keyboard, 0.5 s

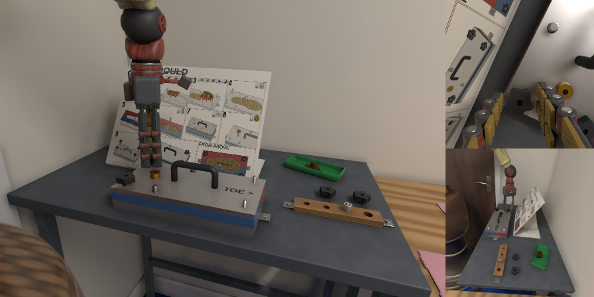R -157 239 587, 0 100 0, 21 0 -98, 44. Camera 320, 1 35 94, 100 -3 0

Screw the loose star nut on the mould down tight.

> q41 x21
